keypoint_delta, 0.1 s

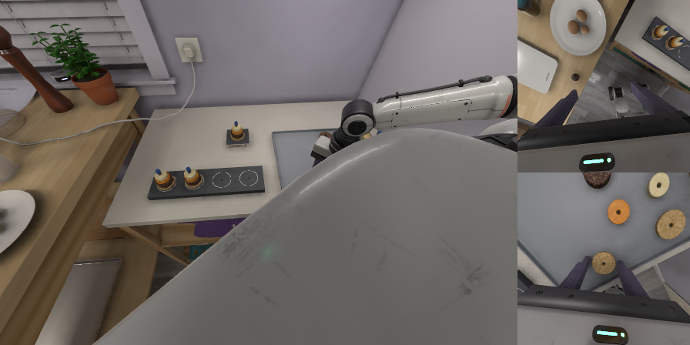R 211 498 326, 0 100 0, 81 0 -58, 66. L -419 198 30, 0 100 0, 74 0 67, 128. Base. Head -42 53. Camera 515, 0 80 60, 100 0 0

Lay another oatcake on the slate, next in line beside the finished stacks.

R500500500511500492489500508 L500500500 B500500500 E501500
